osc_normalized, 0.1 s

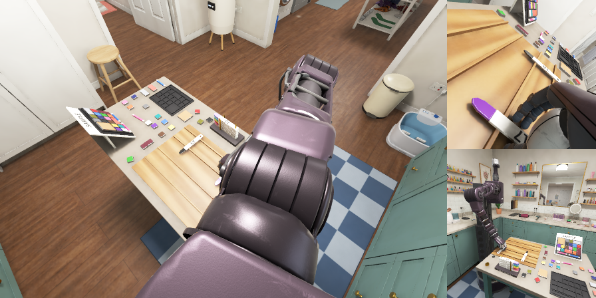R 224 -392 15, 4 4 -100, 96 -29 3, 26, tips 12 20 105, 20 58 105, 5 59 105, -9 34 55, -18 33 50. Base. Head -64 56. Camera 81 -67 706, 24 -50 -83, -90 -44 0

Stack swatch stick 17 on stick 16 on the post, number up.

[0.000, 0.000, 0.000, 0.000, 0.000, 0.000, 0.52, 0.000, 0.043, 0.000, 0.000, -0.031, 0.000, 0.000, -0.025, 0.006, 0.000, 0.000, 0.000, 0.000, 0.000, 0.000, 0.000, 0.000, 0.000, 0.000, 0.000]
